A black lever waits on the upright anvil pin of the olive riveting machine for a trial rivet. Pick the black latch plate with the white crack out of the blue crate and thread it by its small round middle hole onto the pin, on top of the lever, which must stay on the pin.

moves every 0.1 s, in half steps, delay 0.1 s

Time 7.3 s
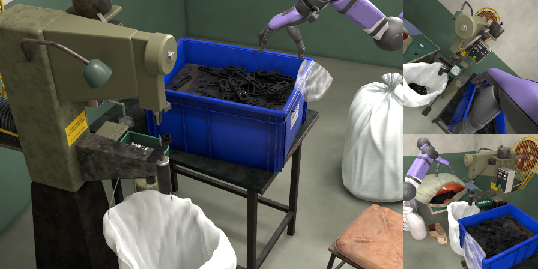C537 R542695602499600500407500538093t515490622i521603619m504605623r487605619l472601598e622694621

hold
Rm500499500
Ri498500500m500485501r500493502l500498501
Ri496500500m500461494r500464501l501481507
Ri495500500m501443477r501442485l504457503
Rm502450466r503440464l509440482
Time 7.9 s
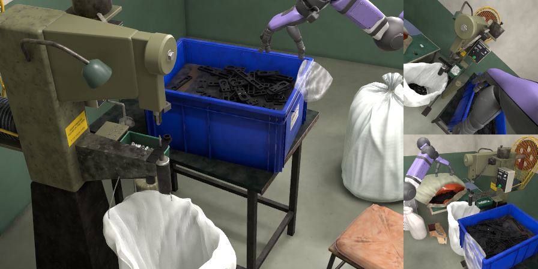C537 R542695602499600500407500538085t515490622i518603619m504577621r487582623l472590604e622694621

Rm502471471r504463462l509453467
Rr503485473l507475471
Rm501497494r501496488l502495487
Rr500499495l501499498
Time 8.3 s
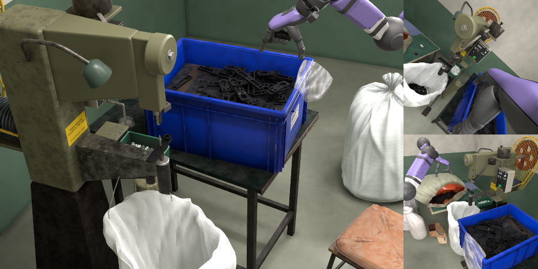C537 R542695602499600500407500538065t515490622i516603619m506537589r491532582l481533575e622694621

Rl501499498
R501504498500498500500r500499498
R502508496499496497500l501500498
R504514495497494497500
R504518495497490497500r500500499l501500499
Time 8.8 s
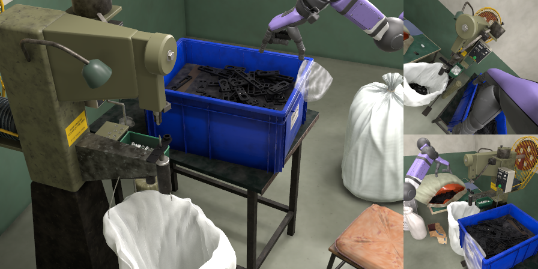C537 R542696602501600499407501536065t515490622i516603619m507536587r491531579l481532572e623696621

R505524493497488497500
R504526491497486497500
R506530491497484497500
R506532491494482498500
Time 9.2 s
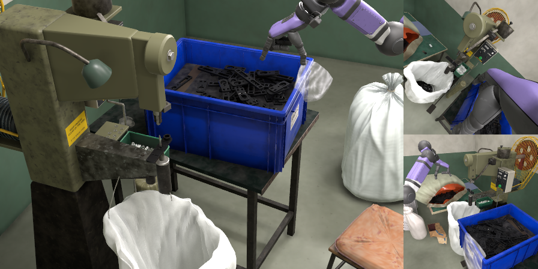C537 R543700600503600497404504529065t515490622i516603619m507536587r491531578l481532571e624699622

R505538493494480498500
R505538493496478500500
R506538496497476503500
R506540500498476506500
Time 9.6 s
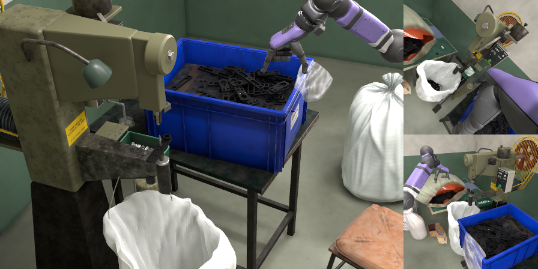C537 R544708599505600495401506514065t515490622i516603619m507536587r491531578l481532571e629706623

R505542504497478507500
R505540509498478510500
R505540515501478513500
R505540524504480517500
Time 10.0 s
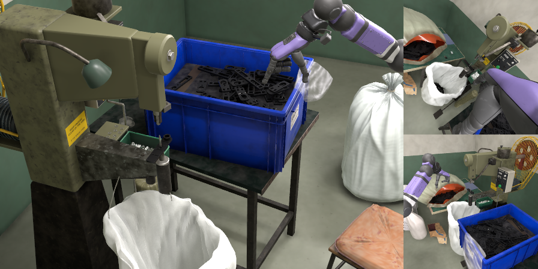C537 R545716599501600493400501497065t515490622i516603619m507536587r491531578l481532571e636715625

R507540531508482518500
R508540538510484517500
R510540545514488519500
R512540555516490519500e552540515
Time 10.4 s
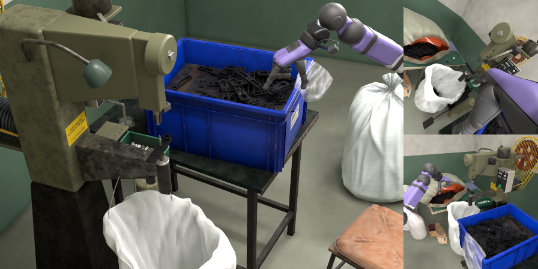C537 R546725606489599497402489483065t515490622i516603619m507536587r491531578l481532571e645725627

R518540563520492519500e555538509
R521538567523496518500e553536508
R526540575526498515500
R531540577528500511500
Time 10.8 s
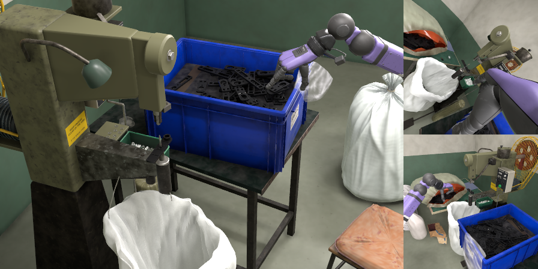C537 R549733618475596510405478476065t515490622i516603619m507536587r491531578l481532571e656733629

R537538580529502509500
R540536581529504508500
R546534579531506504500
R550532574532508500500
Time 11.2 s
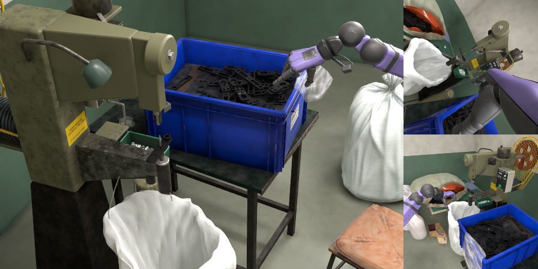C537 R556740636469590529407477472065t515490622i516603619m507536587r491531578l481532571e668739632

R553532571531508498500
R555530567528506496500
R554526563526506495500
R551522555525508493500
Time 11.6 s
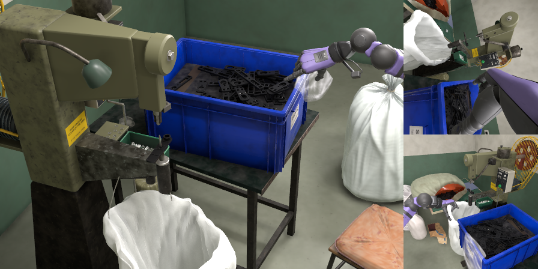C537 R568747652471582549405483472065t515490622i516603619m507536587r491531578l481532571e678743634

R548520547521508491500
R542516541518506492500
R538514535516504493500
R531510525511504494500
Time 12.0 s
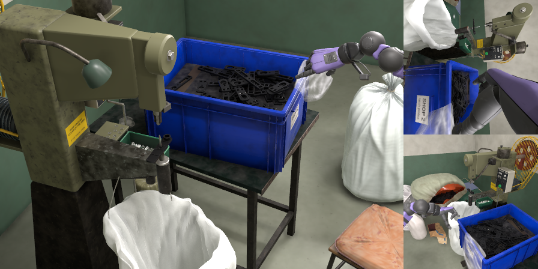C537 R578750663478574563403492475065t515490622i516603619m507536587r491531578l481532571e685744634

R522506520509504495500
R513504512
hold
hold
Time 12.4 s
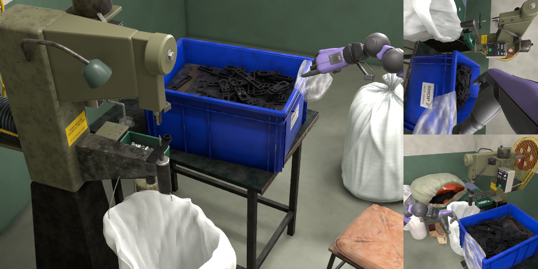C537 R583752668481571568403497477065t515490622i516603619m507536587r491531578l481532571e687745635

hold
hold
hold
B504500500
B513500500
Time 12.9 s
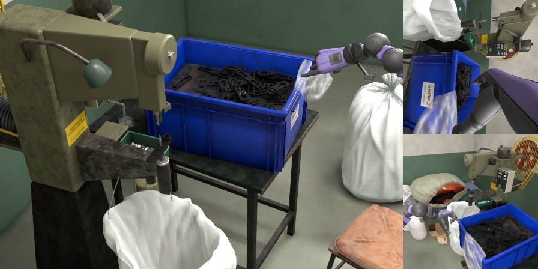C537 R584752668482571568403497477065t515490622i516603619m507536587r491531578l481532571e687745635

B525500500
B537500500
B548500500
B556499500
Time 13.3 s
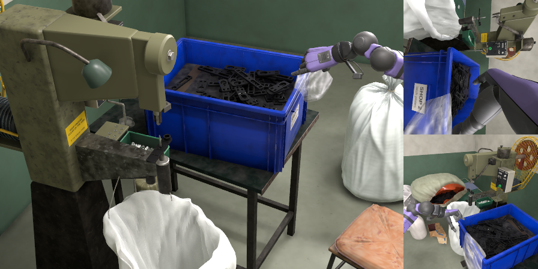C537 R573752672481571568403497477065t515490622i516603619m507536587r491531578l481532571e679745638

B562499500
B565500500
B567500500
B566500500
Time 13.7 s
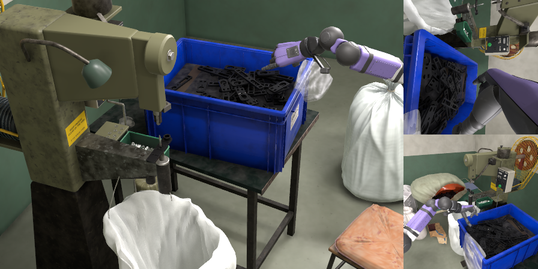C537 R548752683481571568403497477065t515490622i516603619m507536587r491531578l481532571e655745648

B562500500
B556499500
B548499500
B539500500
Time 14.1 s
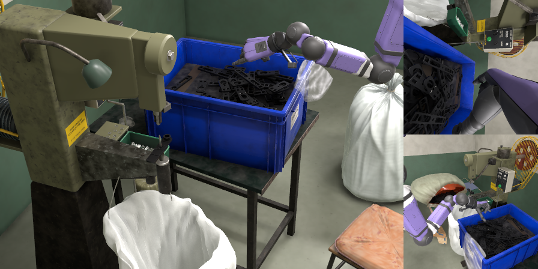C537 R524752693482571568403497477065t515490622i516603619m507536587r491531578l481532571e630745659

B528500500
B516500500
hold
hold
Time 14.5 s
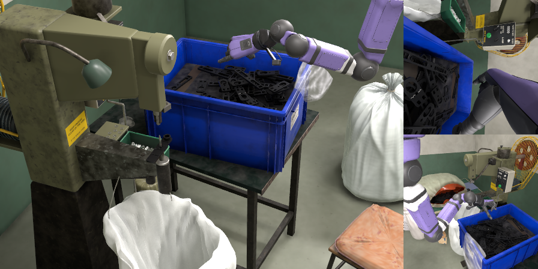C537 R514752697482571568403497477065t515490622i516603619m507536587r491531578l481532571e618745664

hold
R500500500
hold
hold
R502514501t500503500i500498501
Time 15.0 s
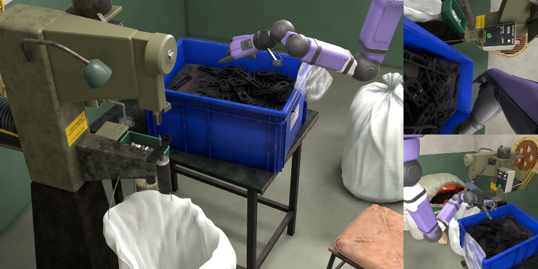C537 R515752697482571568403497477065t515490622i516603619m507536587r491531578l481532571e619745664

R504530500t500511500i499490503
R510550502t500512500i499489503
R510564502t500511500i499489503
R514578503t500512500i500489502
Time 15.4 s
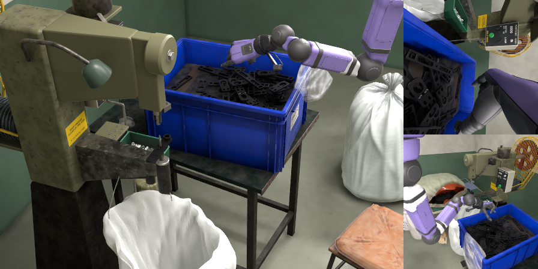C537 R515758697482571568403497477052t515499622i515595621m507536587r491531578l481532571e623746665

R514584502t500511500i500488501
R514584502t500509500i500489501
R513576501t500506500i500494500
R508560501t500504500i500497500
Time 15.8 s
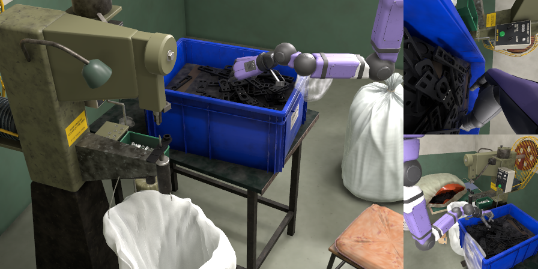C537 R518775697482571568403497477032t515512622i515581623m507536587r491531578l481532571e633746666

R504542500500498500500t500498500m500500499
R500530500t501511498i502483498m500499497r500499497l501500498
R500524500t500502500i499500500m499500500r500500499l501500500
Rt500509498i500493499m500500499r500500499l501500499
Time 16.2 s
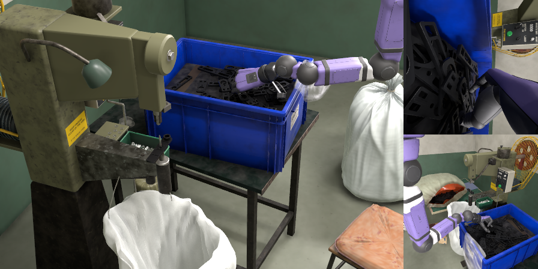C537 R519786698481571568403497477019t516519622i516570623m507536585r491531577l481532570e636746666

Rt499497500i499509500m500500501r500500501l501501501
Ri500506500m500500501r500500501
hold
Rt500504501i500497501
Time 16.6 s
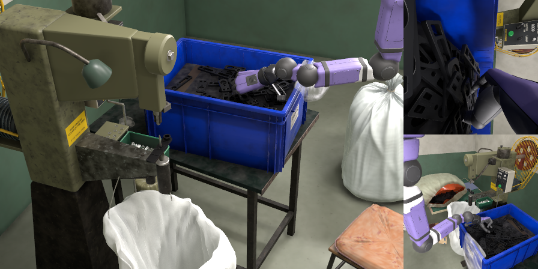C537 R519787698481571568403497476022t515519621i515576623m506536586r491531578l482532570e636746666

Rt500512501i500488500
Rt500512500
Rt500510500i500492499
Rt501502499r500500499
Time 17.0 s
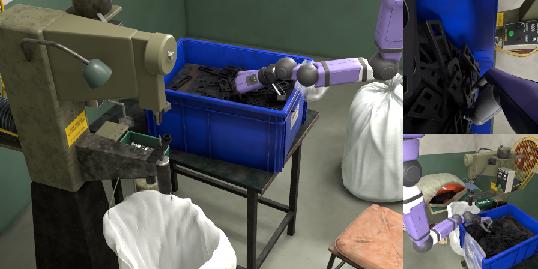C537 R519787698481571568403497476012t514526623i515570623m506536587r491531578l482533570e636746666

Rt501506498i501490499m500499498r500500497l501499498
Rt502511496i502486498m500498496r500499496l501499496
R500502500t502513496m500498496r500499496l502499496
Rt502515495i502486497m500498496r500499496l502499496
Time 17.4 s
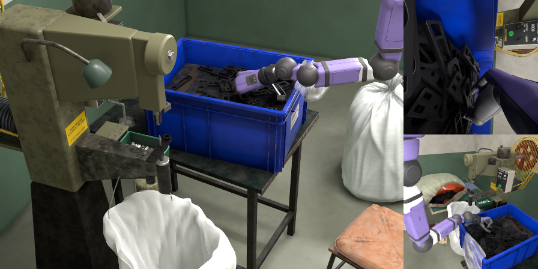C537 R519787698481571568403497476011t515525622i515567623m506535585r492531576l482532568e636746666

Rt502515496i502488498m500498496r500499496l502500496
Rm501499496r500499496l501499496
Rt501514496m501499496r500499496l501499496
Rm500499496r500499496l500499496
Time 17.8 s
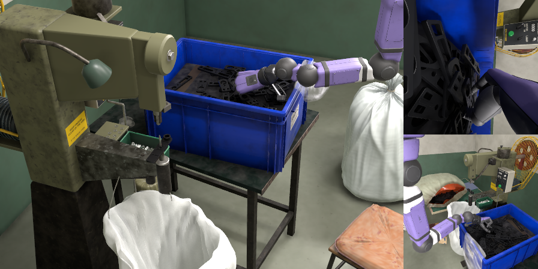C537 R519787698481571568403497476010t515525622i516567623m506533580r492530572l483531563e636746666

R500498500m500499496r500499496
R500488500m500499496r500499496
R500476500t502515496m500499496r500500496l501501498
R496460494500494500500
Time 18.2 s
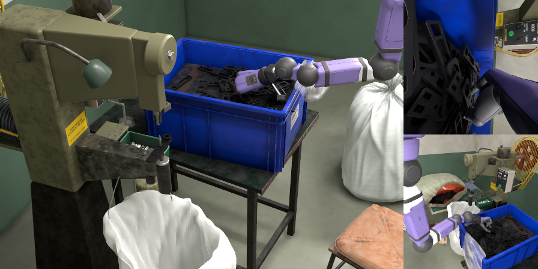C537 R519786698481571568403497476010t514525622i516566623m507532575r492528568l483530559e636746666

R493446486500486500500m500500497r500500497
R487432478500476500500
R483426472500470500500
R479438466500466500500m500501498r500501497
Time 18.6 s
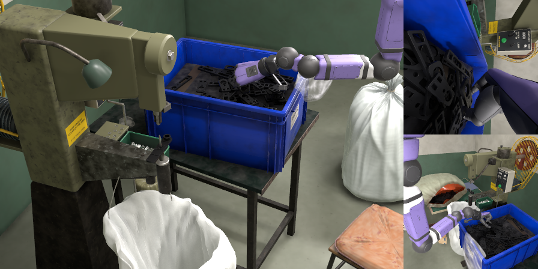C537 R518775695475571566406497467009t515525622i516566623m507532572r492528565l484531557e636746666

R478456463500466500500
R477474461500466500500
R476488458499464502500
R476500458497464501500
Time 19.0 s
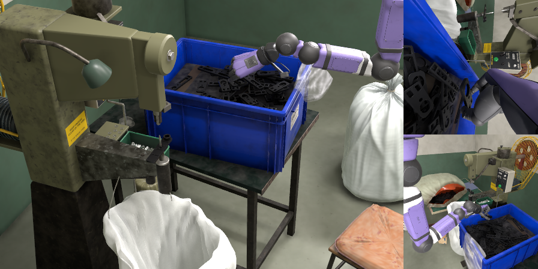C537 R513765687459570558417498445010t515525622i516566623m507532570r492529564l484531556e635746666

R476506458498464499500
R472508456498464499500
R472510456498464499500
R474510457498464499500
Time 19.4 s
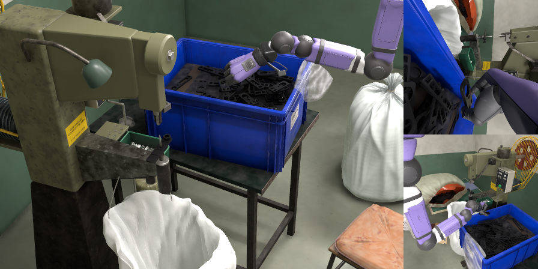C537 R507765677446570546434498425010t515525622i516566623m507533570r493529564l484531556e630746667

R476508458498464499500
R478506463498468499500
R480506468498474499500
R486506477498482499500
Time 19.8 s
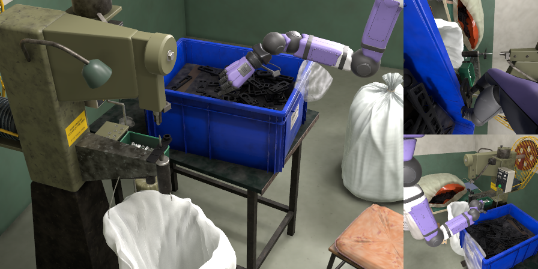C537 R502766668436570531454498411010t515525622i516566623m507533570r493529564l484531556e620745671

R489502485497488501500
R494502493498492499500
hold
R500500500
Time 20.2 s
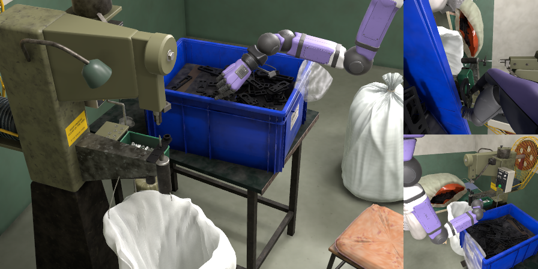C537 R499767664433571524464497407010t515525622i516566623m507533570r493529564l484531556e615744673

Rt503515496i501488498l500500501
hold
hold
R500508500
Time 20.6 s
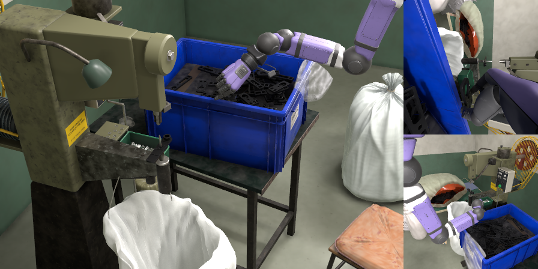C537 R499767664434571524464497407010t516525622i516566623m507533570r492529564l483531556e615744673

R499518502
R501524503
R500524504500502500500
R501518503
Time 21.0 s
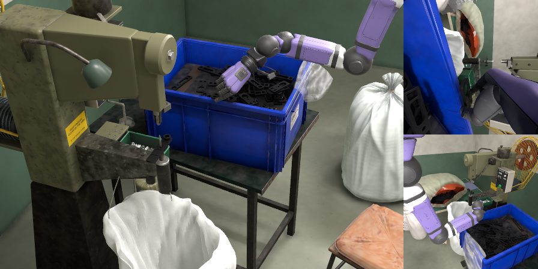C537 R499771665434571524464497407010t516525622i516566623m507533570r492529564l483531556e616744672

R500512500
hold
hold
R500502500
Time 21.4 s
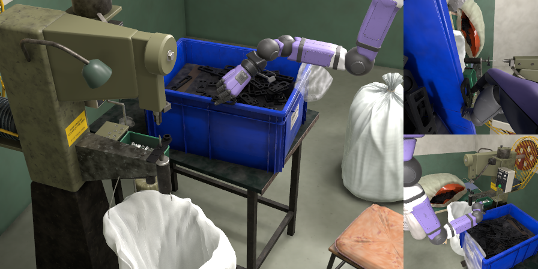C537 R499773665434571524463497407010t516525622i515566623m507533570r492529564l483531556e617744672

hold
Rt501511497i501491498
Rt500504499i500497499r500500499l500500501
Rt500499500i500501500r500499500l499500500
Rt500498500i500502500r499500500l501500500
Rt501497500i500503500r500501500l501500500
Rt501496500i500504500r500501500
Rt500495500i500508500m500500506r500500503l500500506
Rt500498500i500506500m500500509r499499507l500500505
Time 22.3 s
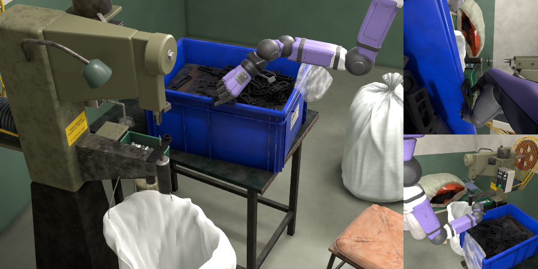C537 R499773665434571524463497407016t516521622i515570623m507533570r493529564l483531556e617744672

Rm500502508r499501510l500501509
Rt500501500m500501505l500501505
Rm500501503r500502505l500500505
R510500496m499501503r500501503l500500504
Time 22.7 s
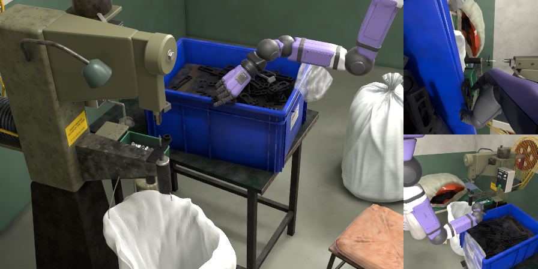C537 R499773665434571524463497407021t515519622i515576623m507534579r492530574l483531565e617744672

R523498492m499501503r500501503l500501505
R538498487m500501503l500501502
R543498485m500501503l500501502
R541498484m500501503
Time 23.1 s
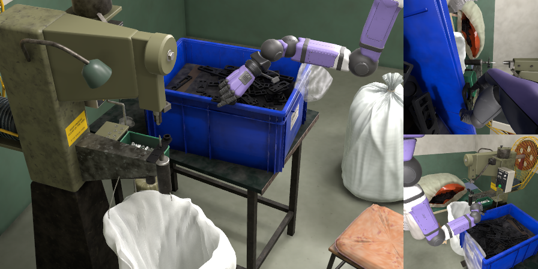C537 R503773664434571524463497407021t515519622i515576623m506534582r492531578l482532569e621745671

R529498488m500501503
R515498495m500501503
R505500498
hold
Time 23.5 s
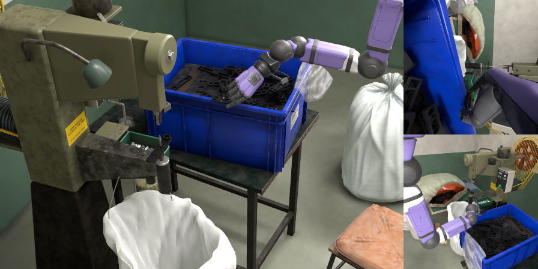C537 R510772661434571524463497407022t515519622i515576623m507536586r492531578l482532570e627746669

hold
Rt500505500i500495500
Rt499512500i500487499
Rt499512500
Rt500503499i500496500m500500499r500500499
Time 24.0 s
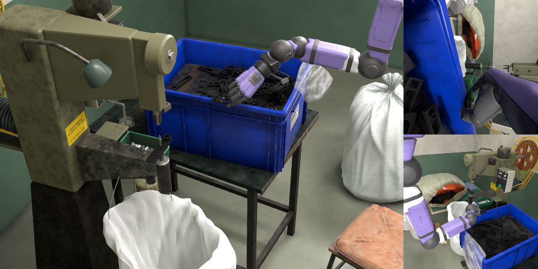C537 R510772661434571524463497407013t515525623i515569623m506536587r492531578l482532570e627746669

Rt501506497i501493499m500499497r500499496l500500498
Rt502511496i502488498m500498496l501499496
Rm500498496r500499496l502499496
Rt502513497i502488498m500498496r500499496l502500496
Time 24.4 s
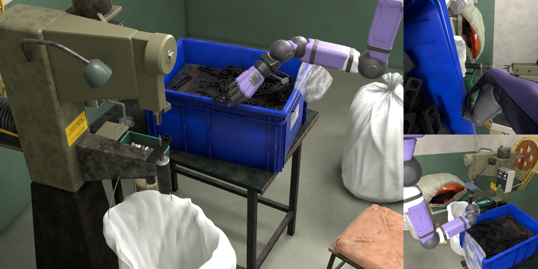C537 R510772661434571524463497407011t515525622i515568623m507535584r492531575l483531567e627746669

Rt501513497m500498496r500499496l501500496
Rm500499496r500499496l501499496
Ri501487498m500499496r500499496l501499496
R500498500m500499496r500499496l500500496
R498488499m500499496r500499496
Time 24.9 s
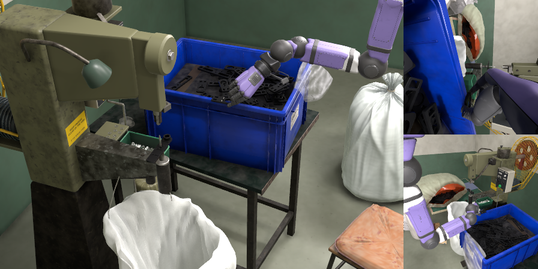C537 R510772661434571524463497407010t515526622i516568623m507533578r492529571l484530561e627746669

R495476496m500499496r500499496l500500498
R486464481i501489498m500500496r500500496l500500498
R478454465
R466444450
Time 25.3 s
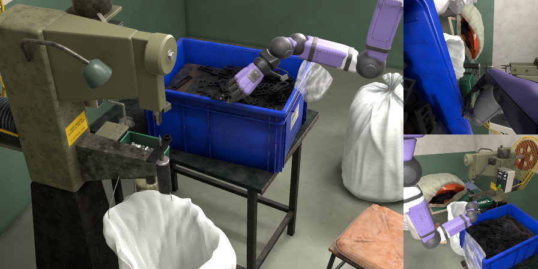C537 R509768660434571524463497407009t515525622i515567623m507532573r492528566l483531557e625746669

R459440440m500500497r500500497
R451448428
R446462420
R444478415
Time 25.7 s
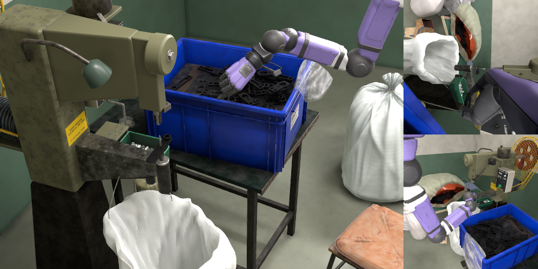C537 R500756647434571524463497407010t515525622i515567623m507532570r492528564l483531556e615744669

R444486415
R444490415
R442492414
R442492414
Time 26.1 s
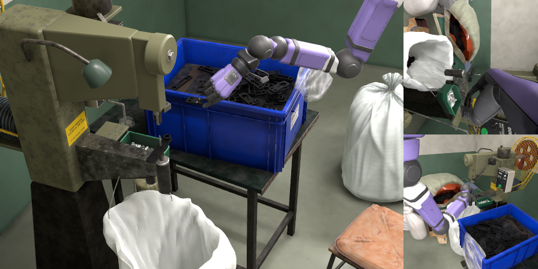C537 R487752626434571524463497407010t515525622i515567623m507532570r492528564l483531556e601740661

R442492414
R443494417
R446496420
R451498428
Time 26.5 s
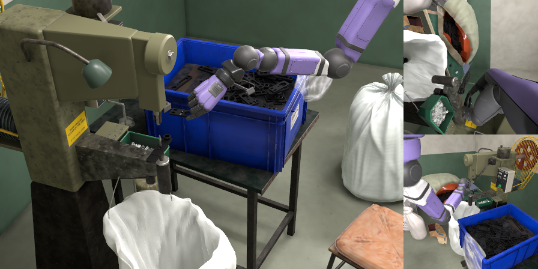C537 R476751610434571524463497407010t515525622i515567623m507532570r492528564l483531556e592735653

R456500437
R460502445
R466504450
R475502460
